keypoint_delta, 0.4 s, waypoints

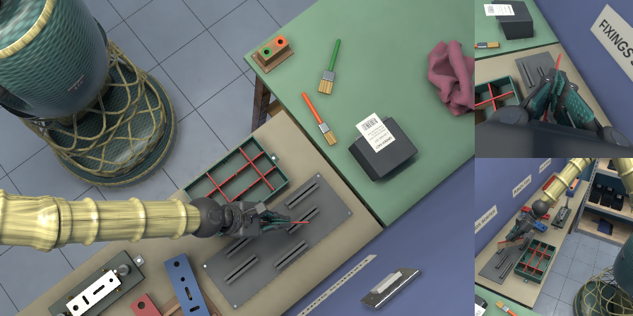R 91 1181 73, 74 67 0, 0 0 -100, 2. Camera 1343, -1 98 19, 100 1 0

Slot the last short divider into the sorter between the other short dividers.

R473497589484507420469507433
